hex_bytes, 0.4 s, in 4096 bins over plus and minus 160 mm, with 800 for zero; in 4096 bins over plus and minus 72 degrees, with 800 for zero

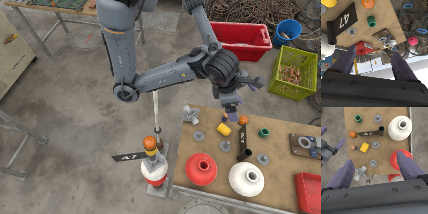R 246 551 330, 43 90 -5, -12 0 -99, 94. L 409 736 499, 62 68 -38, 73 -35 58, 78. Base. Camera 1808, -1 86 51, 100 1 0

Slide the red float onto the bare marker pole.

8008008008008008000007E28108D47DF70DCAF2B9800800800
